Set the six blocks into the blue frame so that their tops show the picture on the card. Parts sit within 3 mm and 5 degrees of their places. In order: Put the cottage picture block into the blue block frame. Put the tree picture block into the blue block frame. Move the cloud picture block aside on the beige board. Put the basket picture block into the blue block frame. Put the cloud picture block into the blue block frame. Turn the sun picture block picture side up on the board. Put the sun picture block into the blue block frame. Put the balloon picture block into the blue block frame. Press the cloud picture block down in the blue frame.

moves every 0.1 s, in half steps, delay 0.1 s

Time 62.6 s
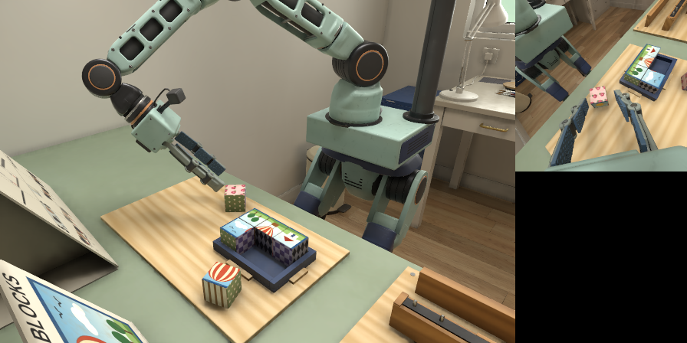C528 R474591420569573501502499400061e490497461

R500506503
hold
hold
hold
hold
R504510499
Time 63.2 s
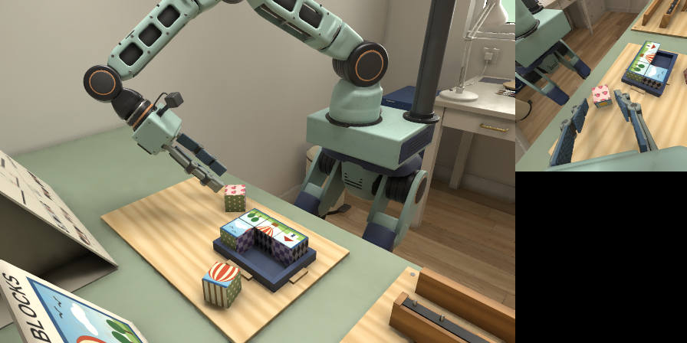C528 R474593421570571499498501400061e489498462

R508524500
R515538502
R520546501
R517542501
R511530501500500500471
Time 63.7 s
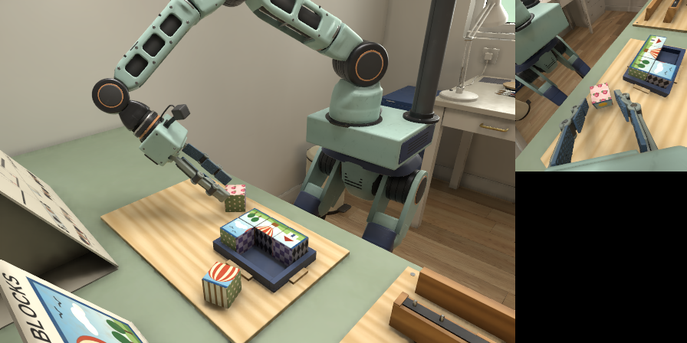C528 R477600421570571499498501400061e488500461

R506516500
R503508500
hold
hold
hold
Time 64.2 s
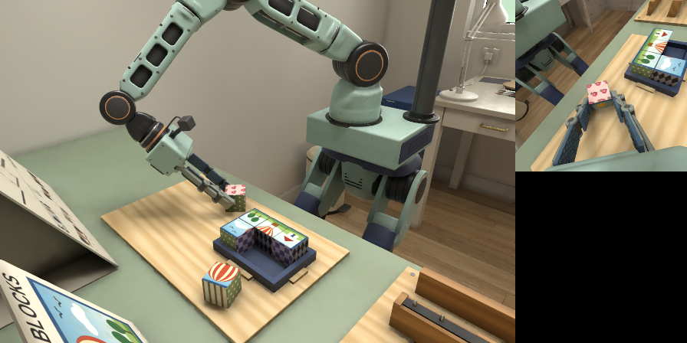C528 R479605421571571499498501400044e487502461

hold
R501490501
R501474501
R501450499501502504500e526462499
R500432497502502509500
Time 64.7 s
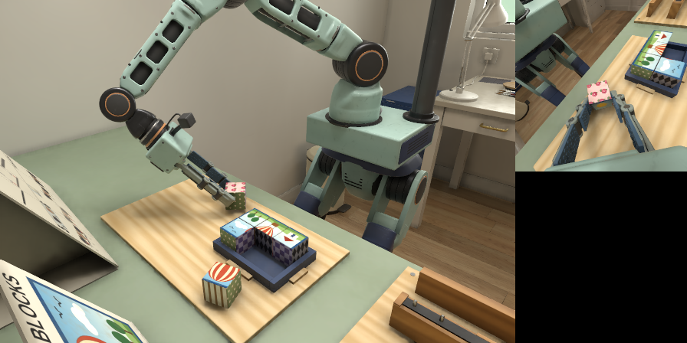C528 R479602422570571499498501400044e488500462

R500428500508504517500
R499438501512508522500
R496458501513512526500
R493478501511512530500
R490490501510512532500
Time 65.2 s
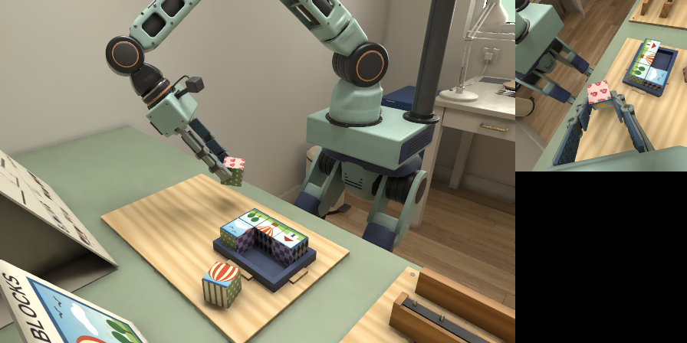C528 R479586422554584501489508401044e505480462

R489492502510514532500
R489494502510516532500
R491494502508516530500
R493496501508516530500
R490496501507516532500
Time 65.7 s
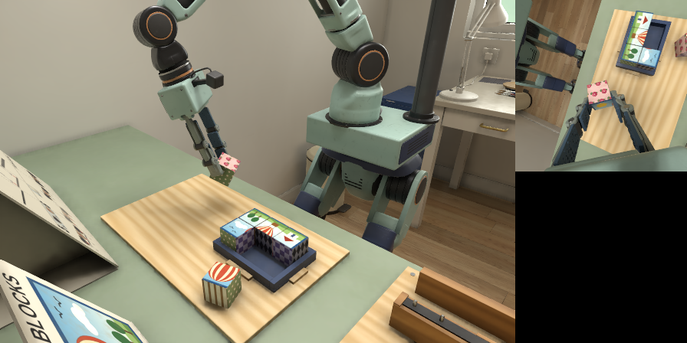C528 R476584422530595502475510404044e517471462

R492496500505516530500
R490496501505520530500
R491498502507522529500
R493498501508522527500
R492498500510524526500
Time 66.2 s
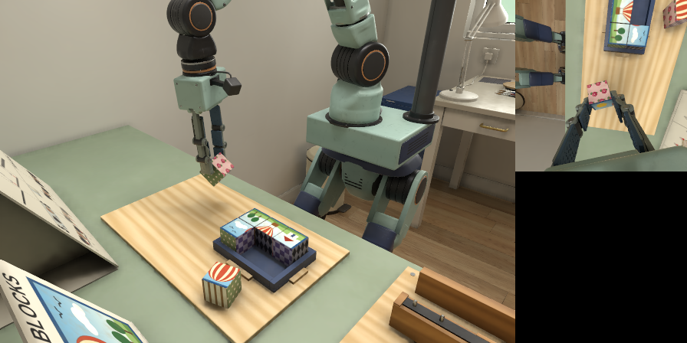C528 R474584422502600505455505411044e530465462

R489498499512524522500
R487500498515524519500
R489502497519526518500
R490500495520524517500
R488500495520524517500
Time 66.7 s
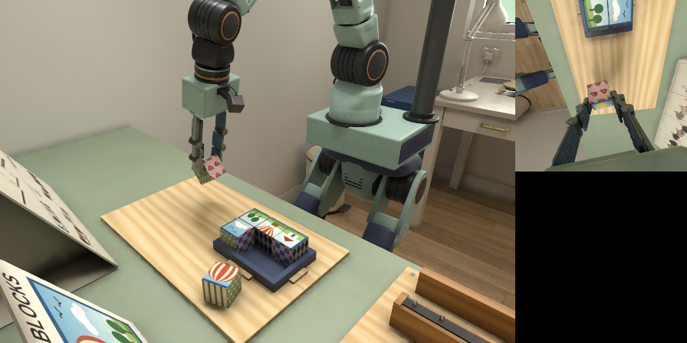C528 R471583422484597519435504424044e534465457

R486500496520524517500
R486502496523522517500
R488502495525520518500
R489506494523520520500
R490518495522518521500
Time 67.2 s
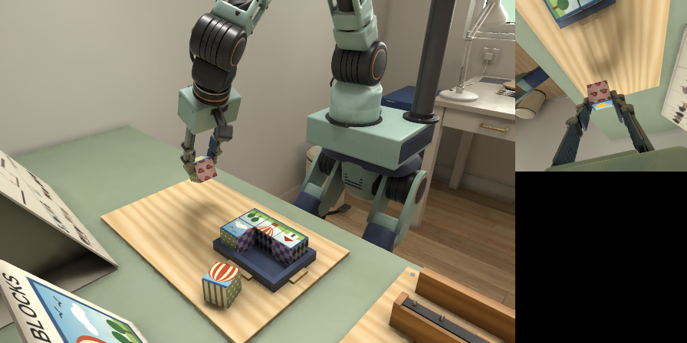C528 R467584421476587543419506441044e532471443

R493534495522518521500
R497552497520516519500
R500562497515512516500
R501550499508506509500
R501530499503502503500
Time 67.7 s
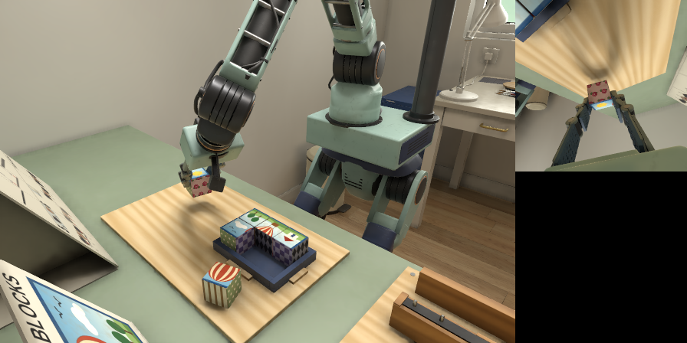C528 R466594420470572562410500456044e528484426

R500514500
hold
hold
hold
hold
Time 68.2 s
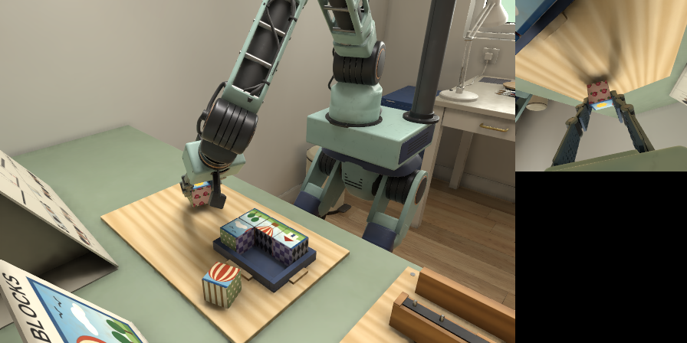C528 R466598419469571563410500457044e527487423

R501512501
R503522503
R501522501
R500512500
R500506500
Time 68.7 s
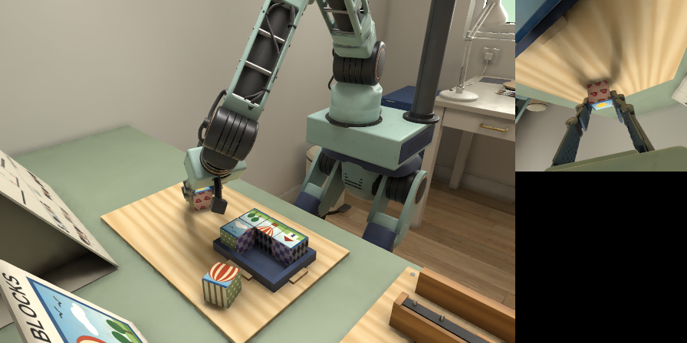C528 R466602420469571563410500457044e526489421

hold
hold
R500502500500500500511
hold
hold
hold
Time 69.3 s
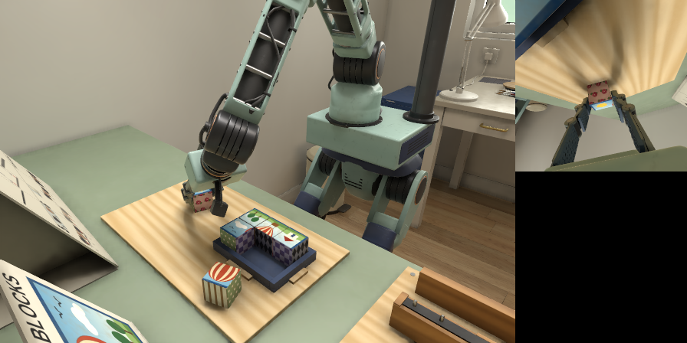C528 R466603420469571564410500457055e526489421

R500492500
R500480500
R500464500497500500500
R501446501493498498500
R501444504485496498500
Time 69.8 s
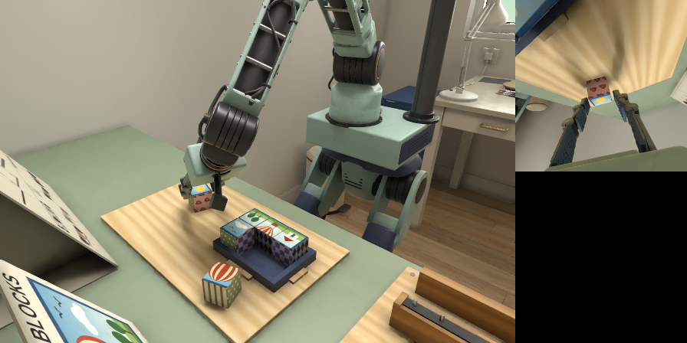C528 R466598420469571563410499456055e528486423

R500462506475496496500
R498480507469494493503
R498490507466494493500
R498494507464494492504
R498496507464494492500
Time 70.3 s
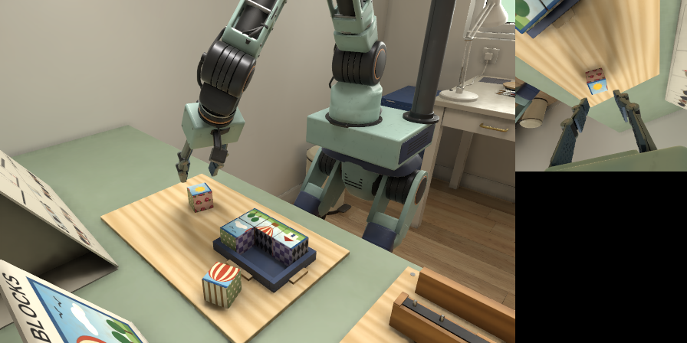C528 R466589421470587540412492453059e533470444

R500498508464496492500
R498498507464498490500
R497498508464498487503
R495498510465500485500
R497500508468502483500
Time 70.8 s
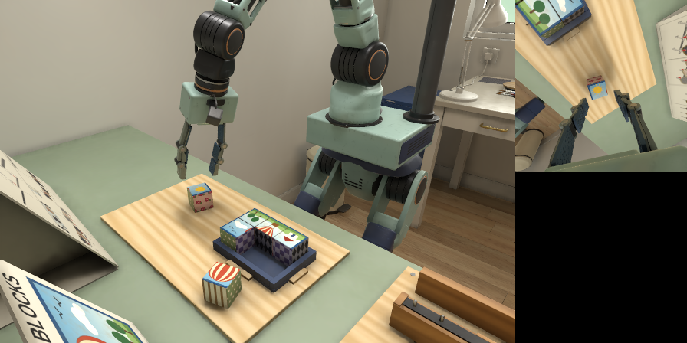C528 R465589424479597507413484454062e534464460

R494500508470502479500
R493500507473500476500
R493500507475498472500
R494504505475498472500
R494512503476496473500
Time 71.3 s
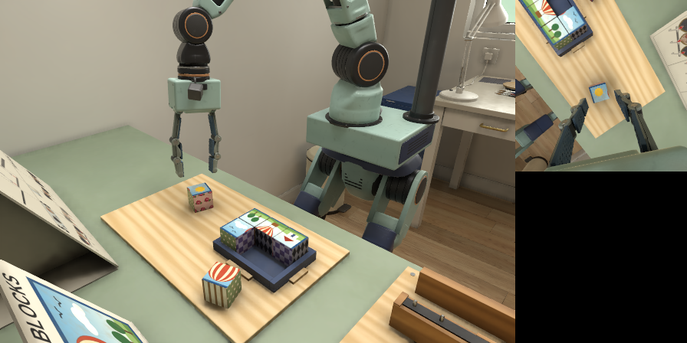C528 R464589426501598481410492458062e524466470

R499516501481496479500
R500518500488498487500
R500514500495500494500
R500508500497500497500
hold
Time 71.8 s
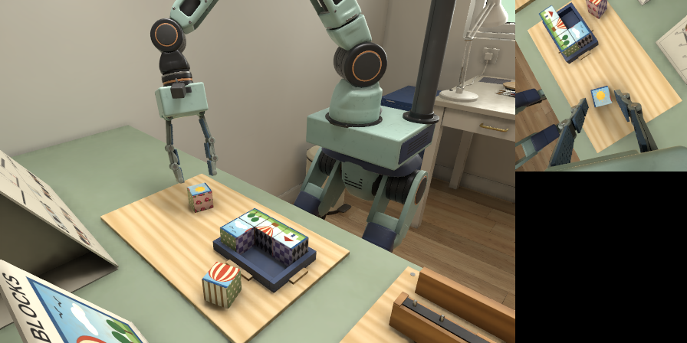C528 R463592426514594470410500457062e516471473

hold
hold
hold
R501508499
R503520497
R502534496
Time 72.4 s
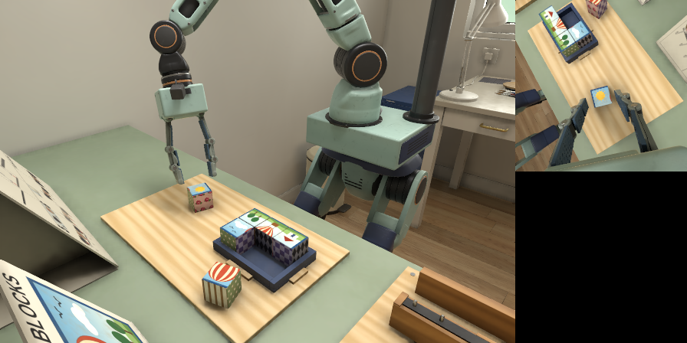C528 R463593426515594469410500457062e515471474

R502540496
R504536496
R503524497500500500470
R500512497
R499506499
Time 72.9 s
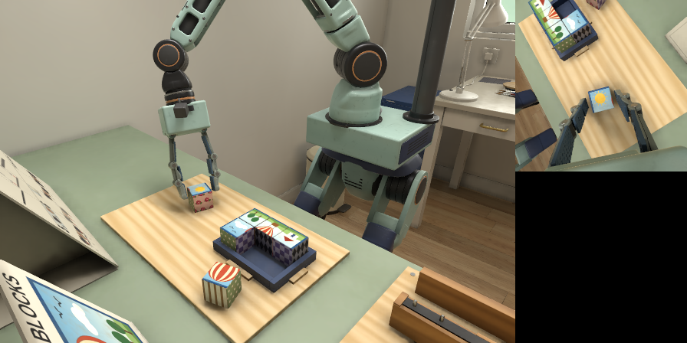C528 R464602425515594469410500457060e510474473

R500504500
hold
hold
R500490500
R501476501
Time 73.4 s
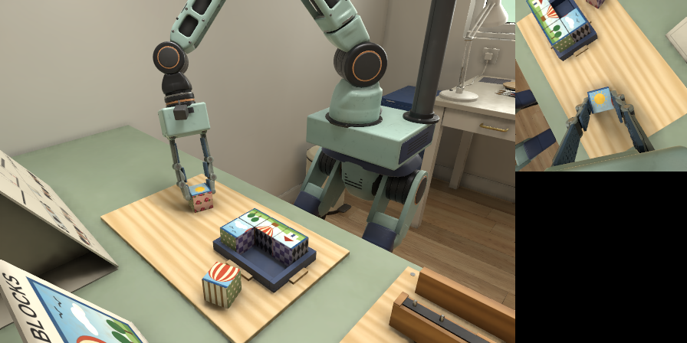C528 R464602425515594469410500457044e509475473

R501452501501504501500
R501432499501508504500
R508430490503516506500
R517444480502526509500
R529464463502532509500
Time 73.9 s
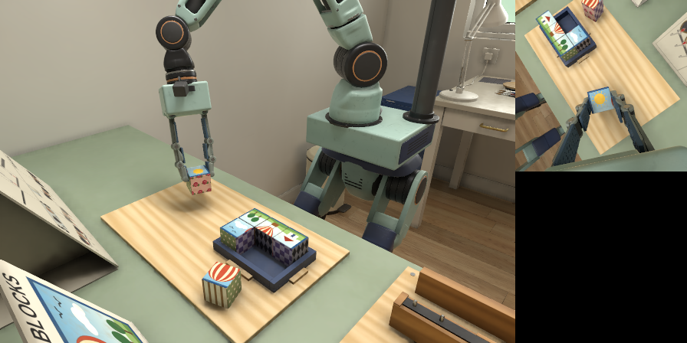C528 R465589424510595469407498463044e520468473

R538484452502532509500
R543496443500534508500
R543498440498534507500
R544498439496536504500
R544500439496536501500
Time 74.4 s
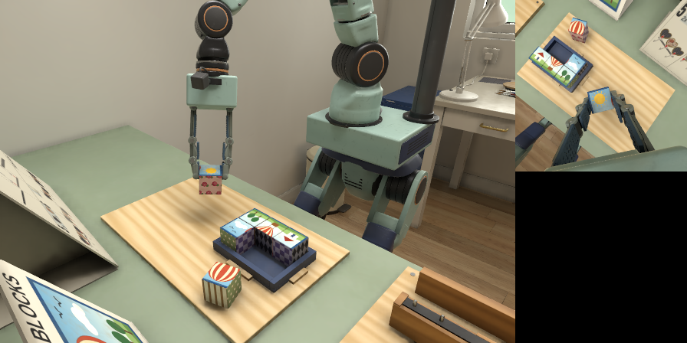C528 R475584411492595470401490494044e537461469

R543500440496534498500
R543500440493534495500
R543500440492536494500
R543500440493536493500
R542500438495534494500
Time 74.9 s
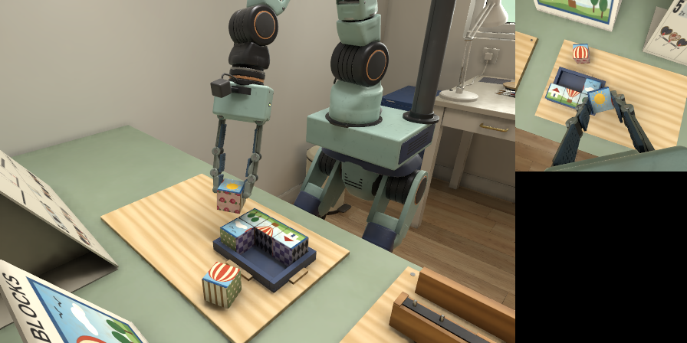C528 R487584394483594469404492528044e543460463

R542500438496536493500
R543498437496536493500
R542500438496536496500
R538502444497534497500
R534506451497530497500
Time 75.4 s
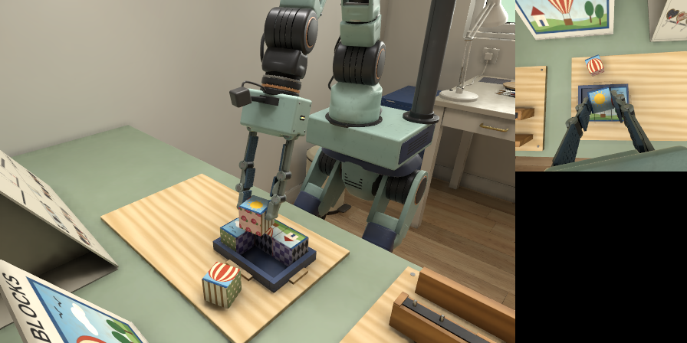C528 R500585375478594473421499561044e550463451

R523508466499522499500
R512508481500514500500
hold
R501502499499502499500
hold
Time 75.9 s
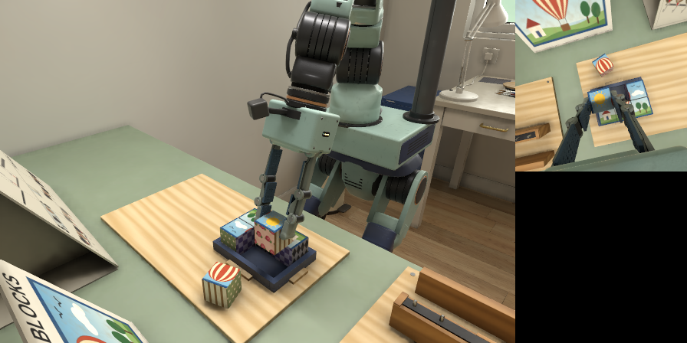C528 R504586369475594477431499572044e552464446

R500500500
hold
hold
R496506498
R492514497
R495522497
